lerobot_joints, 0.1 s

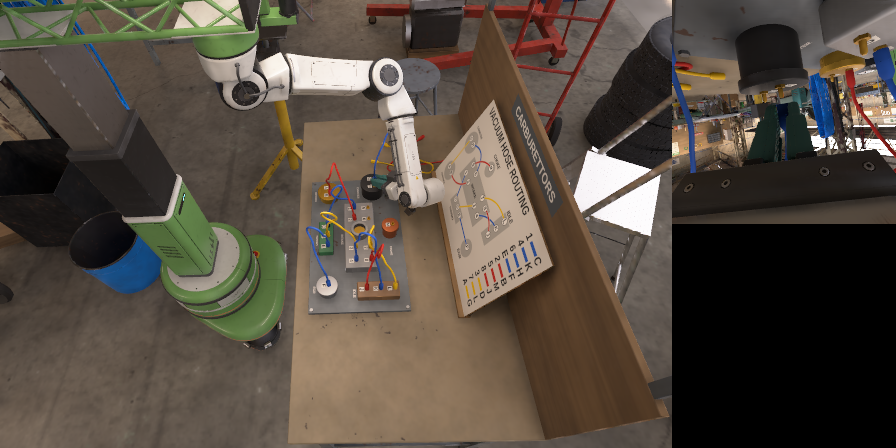R joints -21 78 133 89 75 103 -25, 667 52 105, -63 62 -47, -70 -71 0, 12. Torso joints 565. Base. Camera 593 -786 1125, -5 55 -84, 100 0 -7
{"j1.pos": -21.5, "j2.pos": 77.9, "j3.pos": 133.0, "j4.pos": 88.8, "j5.pos": 75.2, "j6.pos": 103.3, "j7.pos": -24.9, "grip.pos": 13, "t1.pos": 565.4, "forward.pos": 0.0, "left.pos": 0.0, "turn_left.pos": 0.0}

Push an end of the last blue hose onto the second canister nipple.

{"j1.pos": -21.0, "j2.pos": 77.0, "j3.pos": 133.3, "j4.pos": 87.6, "j5.pos": 75.6, "j6.pos": 103.0, "j7.pos": -24.5, "grip.pos": 0, "t1.pos": 565.4, "forward.pos": 0.0, "left.pos": 0.0, "turn_left.pos": 0.0}
